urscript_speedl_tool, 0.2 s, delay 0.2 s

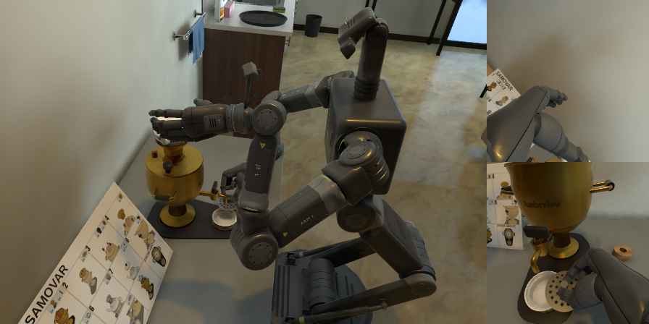R -1 848 924, -16 77 -62, -97 0 25, 3, tips 15 33 124, 16 58 126, 7 45 64, -10 41 58, -22 42 52. L -129 406 738, -65 24 72, 74 1 67, 96, tips 15 12 123, 21 -106 124, 4 -106 125, -13 -107 122, -28 -104 102. Base. Camera 921, 4 60 80, 100 -6 0

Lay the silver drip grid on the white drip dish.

speedl(in_tool([0.042, -0.004, 0.042, -0.05, 0.00, 0.00]), a=5) # right
rq_move(255) # right
set_thumb([0.000, 0.000, 0.000]) # right
set_index([0.000, 0.000, 0.000]) # right
set_middle([0.000, 0.000, 0.000]) # right
set_ring([0.000, 0.000, 0.000]) # right
set_little([0.000, 0.000, 0.000]) # right
speedl(in_tool([-0.001, -0.002, -0.001, 0.00, 0.00, 0.00]), a=5) # left
rq_move(0) # left
set_thumb([0.000, 0.000, 0.000]) # left
set_index([0.000, 0.000, 0.000]) # left
set_middle([0.000, 0.000, 0.000]) # left
set_ring([0.000, 0.000, 0.000]) # left
set_little([0.000, 0.000, 0.000]) # left
set_base([0.000, 0.000, 0.00])
